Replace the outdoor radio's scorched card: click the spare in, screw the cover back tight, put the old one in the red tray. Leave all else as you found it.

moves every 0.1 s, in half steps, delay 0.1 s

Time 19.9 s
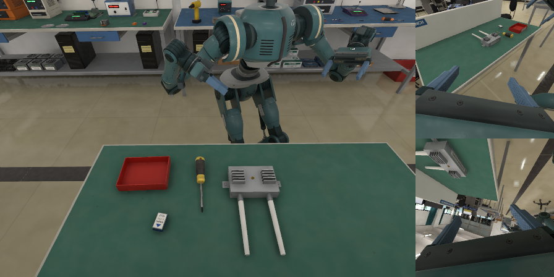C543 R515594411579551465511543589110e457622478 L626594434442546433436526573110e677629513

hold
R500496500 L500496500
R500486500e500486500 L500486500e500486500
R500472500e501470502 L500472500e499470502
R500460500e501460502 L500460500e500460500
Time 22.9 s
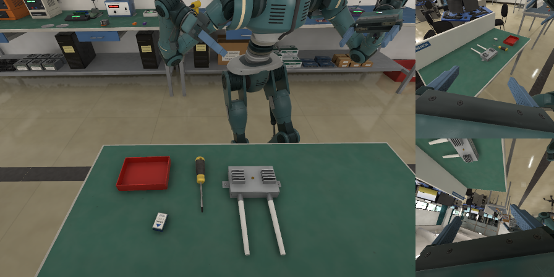C543 R509561411573551455524543587110e462589486 L622561418433546442447526581110e686595484

B543517429
B545518424
B545518424
B545518425
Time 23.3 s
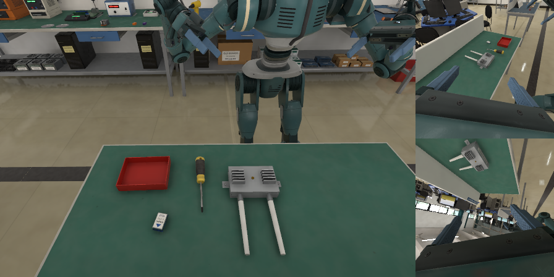C543 R501561411561551440542543580110e472589495 L612561393422546458466526591110e689595442

B543517429
B541517433
B537515438
B531513448
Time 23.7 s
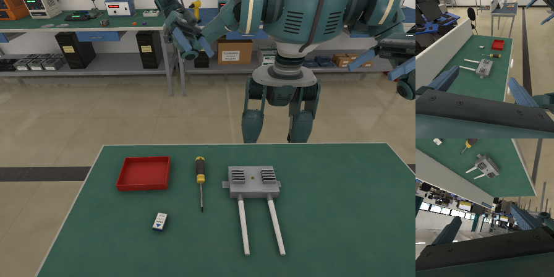C543 R492561412547551428558543569110e482589501 L598561371415546476486526596110e683595405

B525511458
B518508469
B511505481
hold
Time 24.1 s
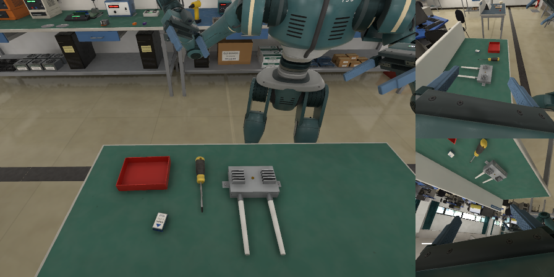C543 R488561414538551423566543562110e487589503 L588561361412546486498526597110e678595387

hold
R500502500500500500460 B500500500
R502516491499504498460
R502532479500510494461
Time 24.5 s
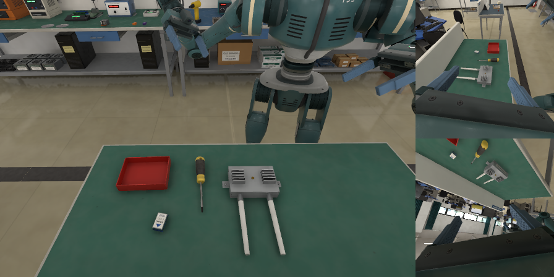C543 R488561414537551423567543561100e488590503 L587561361412546486498526597110e678595387

R505556464501516487500
R504578453500520484500
R506590445501524481500
R505592443501526481500
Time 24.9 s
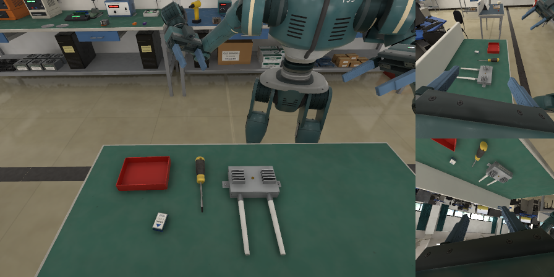C543 R488575406532548418578536552065e496596505 L587561360412546486498526597110e678595387

R505594443501526481500
R503594443501526481500
R505596441499526482500
R505594443499526482500
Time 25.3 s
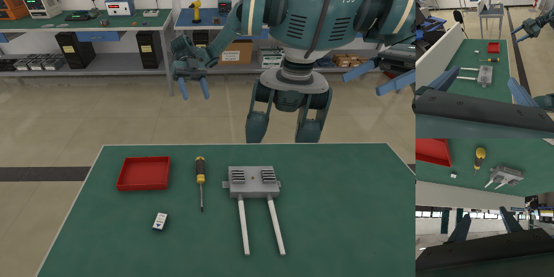C543 R490596393523545414590523536065e506604503 L587561360412546486498526597110e678595387

R503596443501526479500
R503596443501526479500
R503594443501524481500
R504586447502522483500
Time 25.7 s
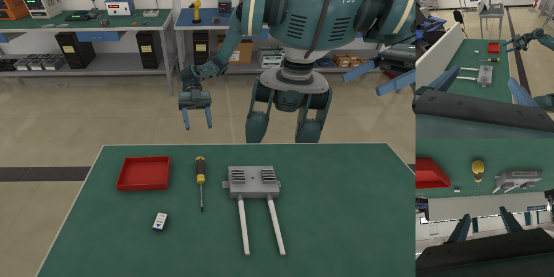C543 R491617381512542410598509518065e517613495 L587561360412546486498526597110e678595387

R504568460501518487500
R501546475502514491500
R501522487
hold
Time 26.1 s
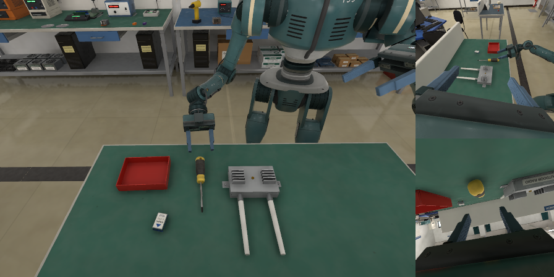C543 R491631373505543410600500506065e523616489 L587561360412546486498526597110e678595387

hold
hold
R499506498
R498516492
R496528486499502498500
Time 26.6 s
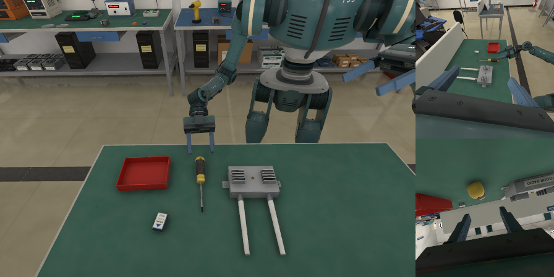C543 R491632372505543410600500505065e523616488 L587561360412546486498526597110e678595387

R495538481
R496540478
R496538478e506506476
R499534480500502500500e506506476
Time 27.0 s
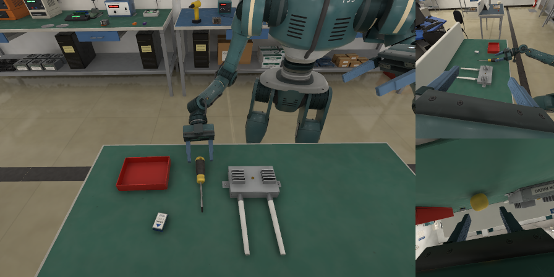C543 R490640368504543410600500505065e524617483 L587561360412546486498526597110e678595387

R499524480e501504481
R498516486e500502485
R500508492
hold
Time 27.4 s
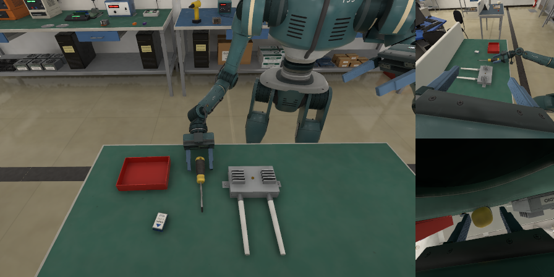C543 R490645365504542409600499504065e524618480 L587561360412546486498526597110e678595387

hold
R500500500500500500460
R500500500500500500460
R500500500500500500460
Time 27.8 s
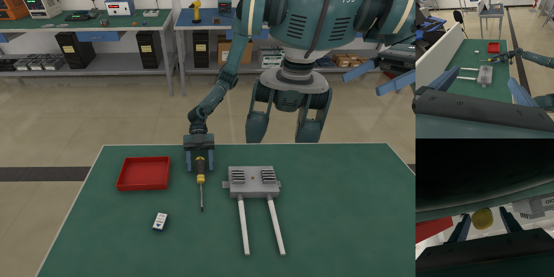C543 R490645364504542409600499504055e524618480 L587561360412546486498526597110e678595387

R500500500500500500460
R500500500500500500460
R500500500500500500466
hold
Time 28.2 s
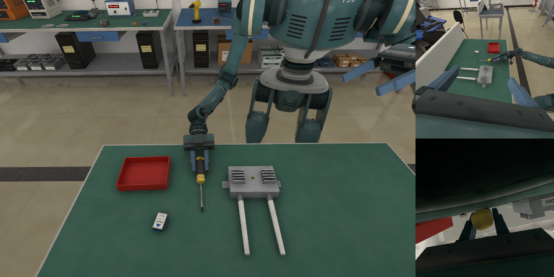C543 R490645364504542409600499504033e524618480 L587561360412546486498526597110e678595387

R500496500
R500490500
R500478500
R500468500
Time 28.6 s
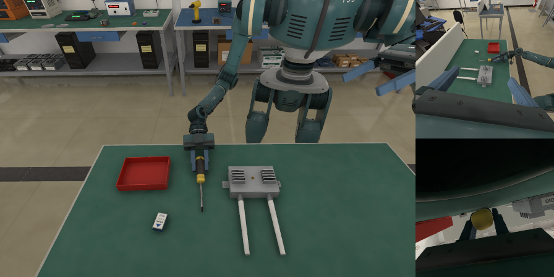C543 R490643364504543410600499504033e524618480 L587561360412546486498526597110e678595387

R500470500
R498476501
R498486501
R500494500
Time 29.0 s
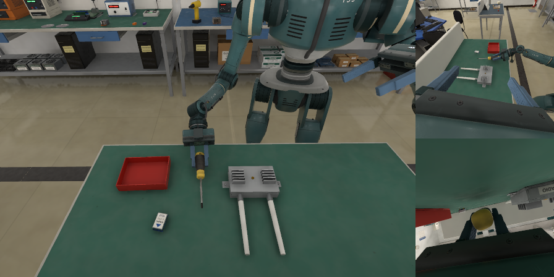C543 R490638364504543410600499504033e523618480 L587561360412546486498526597110e678595387

hold
hold
R508492498499498488500 L499520498502500499460
R517482495499494473500 L496544495505498496500
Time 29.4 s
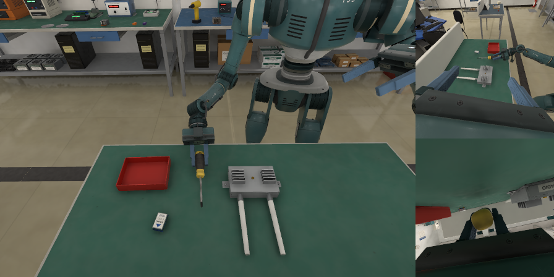C543 R491637364506542409600496504033e523618480 L587563360412546487498525597107e678596388

R528468490503488456500 L495576489511498493500
R539458485508484438500 L494600485512496492500
R550450484516484429500 L493612483514496492500
R554444485526482427500 L493618483514496492500e500532548
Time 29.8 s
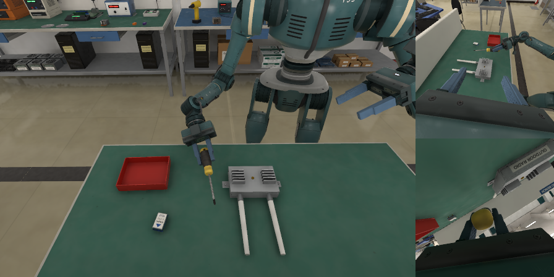C543 R499628361532540414588454511033e517617474 L586583357415552489497516599071e680602397

R556442485539482429500e462488438 L493618483514496492500e495528543
R556440485551484436500e460482428 L493618483516496489500e495522535
R555440487562490446500 L494616485514494490500e493518527
R553442488569498456500 L494608485514494492500e490518523
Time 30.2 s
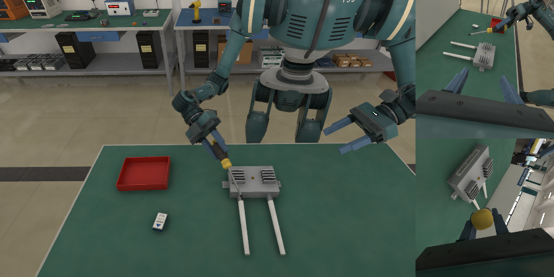C543 R511615358560545434556417494033e508613459 L584609353419559492495506600070e679607405

R551444488574506467500 L495584489511496493500e487512514
R548446487579514477500 L498556492507498494500
R544448486579524487500 L499528496
R542448487575532494500e457438427
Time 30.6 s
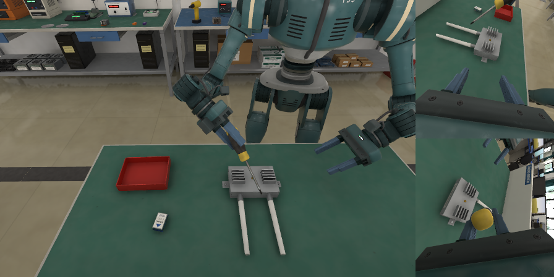C543 R521603355564565460537427442033e502605440 L583622351422562494493500600070e677609407

R541450489571540501500e440422440
R535454491570546506500e442410439
R532460489565552509500e457408439
R530466488558558513500e469406440
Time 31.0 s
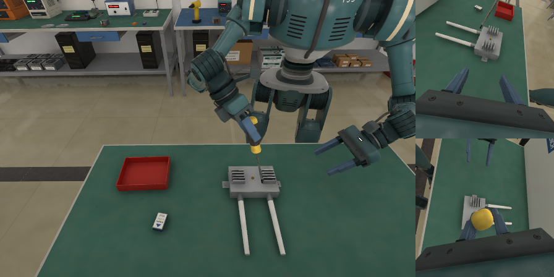C543 R529593353551584480513469406033e491586427 L583622352422562494493500600070e677609407

R526480489548556516500e481416451
R521494492539546514500e490432463
R514508496525532508500e496460478
R508518498512518505500e498488494
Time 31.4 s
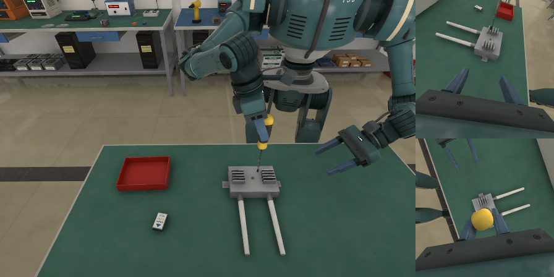C543 R534591351536593491480498402033e488571418 L583622352422562494493500600070e677609407

R504520499504508501500e498500501
R502516499
R500508500
hold
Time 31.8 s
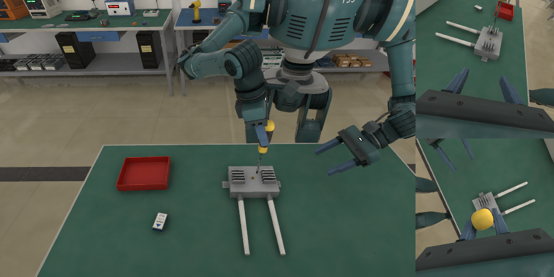C543 R534595350535593492477500403033e488572419 L583622352422562494493500600070e677609407

hold
R493508504
R485516506
R489520505
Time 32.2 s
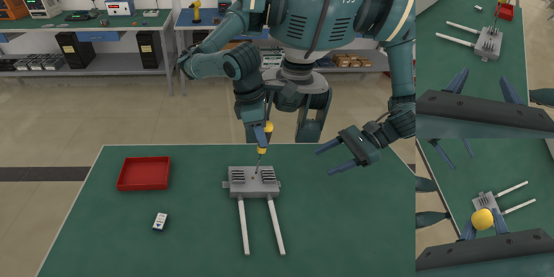C543 R532597351535593491477500403033e487573420 L583622352422562494493500600070e677609407

R497520503
R500516500
R499508498
R500508500
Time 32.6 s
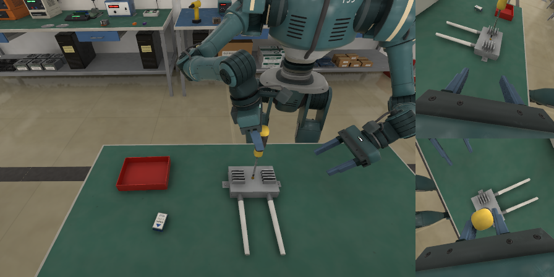C543 R532600351535593491477500403033e487574421 L583622352422562494493500600070e677609407

R500510500
R500510500
R500508500500496500500
R500506500500472500500
